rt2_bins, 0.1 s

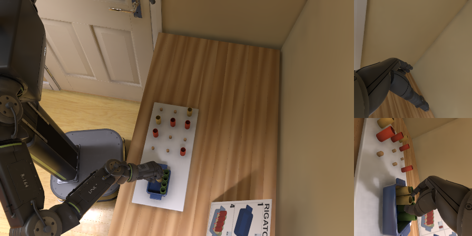R 448 -303 72, 40 -32 -86, 84 51 20, 15, tips 13 20 105, 13 58 106, 5 37 57, -9 35 50, -18 34 45. L 506 136 530, 74 -57 -34, -54 -82 19, 81, tips 13 10 103, 18 -89 104, 3 -89 105, -11 -90 102, -24 -88 86. Camera 476 -567 1165, 6 42 -91, 100 -9 2

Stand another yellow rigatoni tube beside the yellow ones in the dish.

0 129 135 134 126 129 132 162 128 126 128 128 128 128 128 128 128 128 128 130 128 128 128 128 128 128 128 128 128 0 128 128 128 128 128 128 128 128 128 128 128 128 128 128 128
